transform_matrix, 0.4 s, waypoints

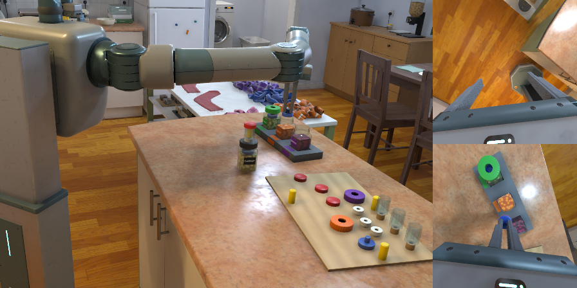R 638 -541 157, -1 1 -100, 21 -98 -1, 12. L 458 311 305, 0 0 -100, 0 -100 0, 128. Base. Camera -928 -935 668, 85 36 -39, 41 -91 5
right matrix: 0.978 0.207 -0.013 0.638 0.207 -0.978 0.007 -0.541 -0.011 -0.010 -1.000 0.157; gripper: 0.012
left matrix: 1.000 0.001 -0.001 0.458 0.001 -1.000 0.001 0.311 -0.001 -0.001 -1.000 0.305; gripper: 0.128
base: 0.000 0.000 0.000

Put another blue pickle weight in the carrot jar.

right matrix: 0.899 0.438 -0.005 0.687 0.438 -0.899 0.000 -0.527 -0.005 -0.002 -1.000 0.147; gripper: 0.000
left matrix: 1.000 0.001 0.000 0.458 0.001 -1.000 -0.001 0.312 0.000 0.001 -1.000 0.305
